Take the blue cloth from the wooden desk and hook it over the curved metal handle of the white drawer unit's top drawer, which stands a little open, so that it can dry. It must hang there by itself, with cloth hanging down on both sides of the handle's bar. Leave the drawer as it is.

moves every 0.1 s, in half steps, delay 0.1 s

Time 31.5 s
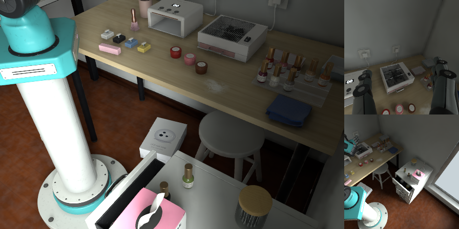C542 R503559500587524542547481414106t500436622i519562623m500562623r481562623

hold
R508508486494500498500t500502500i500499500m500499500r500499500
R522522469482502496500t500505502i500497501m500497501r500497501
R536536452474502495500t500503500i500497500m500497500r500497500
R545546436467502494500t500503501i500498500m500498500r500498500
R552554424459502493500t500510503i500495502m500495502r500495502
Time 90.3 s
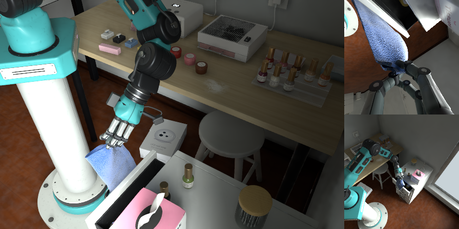C542 R460632373447575460528471409001t500497621i519497620m500512625r481491617

hold
hold
hold
hold
hold
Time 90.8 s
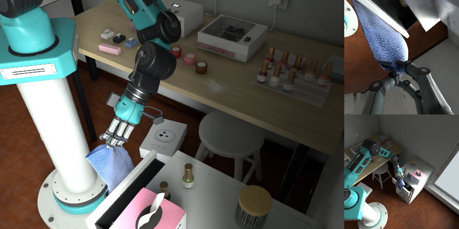C542 R460632373447575460528471409001t500497621i519497620m500512625r481491617

hold
hold
hold
hold
hold
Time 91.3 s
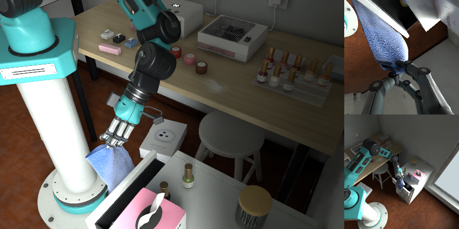C542 R460632373447575460528471409001t500497621i519497620m500512625r481491617

hold
R493500487503498500500
R488500473504494498500
R491506470504492498500
R495512473504490498500
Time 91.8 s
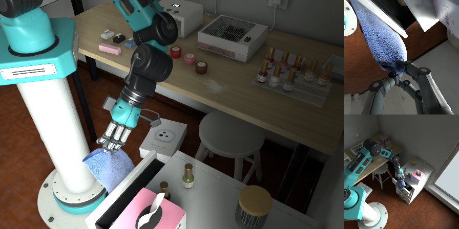C542 R459632369449576460531472409001t500497621i519497620m500512625r481491617

R505522484505490497500
R511528496505492497500
R513526510502492497500
R513522523504492495500
R515516527505490497500
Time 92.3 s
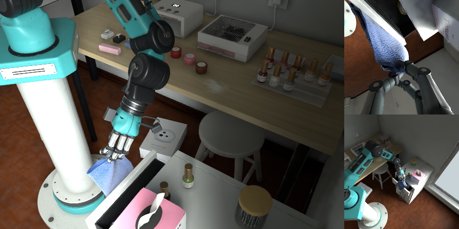C542 R461638368455579458538475411001t500497621i519497620m500512625r481491617

R513510528505490497500
R516508531505492497500
R515508532504492498500
R515508530505492497500
R514508531505490497500
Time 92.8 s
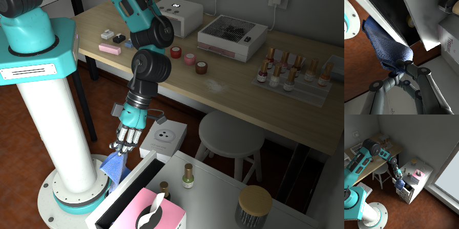C542 R465641376461582458544477413001t500497621i519497620m500512625r481491617

R514508531505490497500
R511510531507490498500
R511510531508488496500
R511508534507488495500
R511508531505490497500
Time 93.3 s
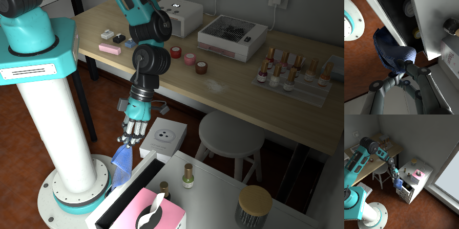C542 R468644384467585460552480417001t500497621i519497621m500512625r481491617

R509508530505490497500
R505506519
hold
hold
hold
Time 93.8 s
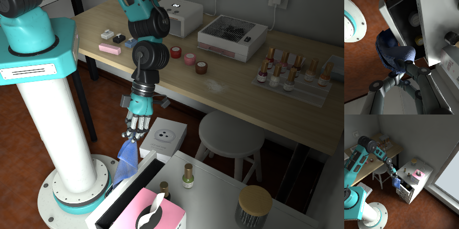C542 R471645390472587460557481420001t500497621i519497621m500512625r481491617

hold
hold
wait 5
R493482492499504502500
R484464485495510503500
R479456481493512505500
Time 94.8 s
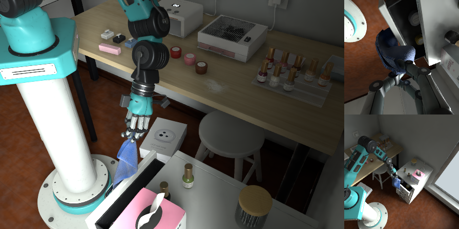C542 R470644389471587460556481419001t500497621i519497621m500512625r481491617

R479456481493512505500
R479460478493512505500
R477466477493514505500
R475476470492516507500
R474484462491516505500
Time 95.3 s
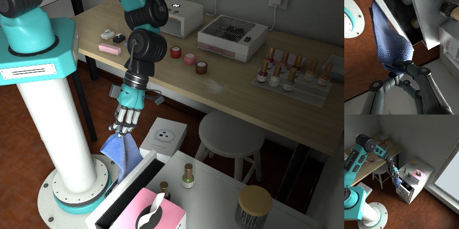C542 R464633384463583459546478414001t500497621i519497620m500512625r481491617

R472494458491516505500
R473498456492516507500
R479502455492514507500
R487506454492512507500
R504512460495510503500
